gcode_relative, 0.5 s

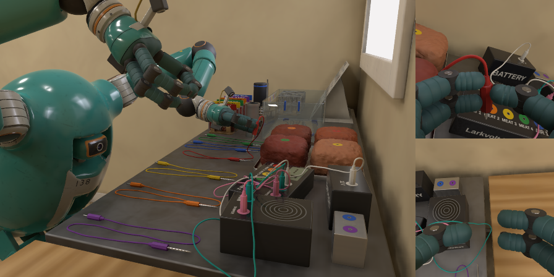R 611 -339 277, 76 1 -65, 1 -100 -1, 22, tips 0 -20 130, 12 19 131, -12 19 131. L 615 88 141, 96 -23 -17, -16 -93 35, 5, tips 0 13 130, 12 -8 131, -12 -9 131. Base. Camera 803 -780 346, -34 90 -26, 94 35 -1

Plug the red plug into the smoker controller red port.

T1 G91 G1 X0.0 Y0.0 Z0.0 A0.0 B0.0 C0.0 S22.2
T2 G91 G1 X49.7 Y-20.1 Z-21.9 A18.2 B-7.2 C17.1 S0.0
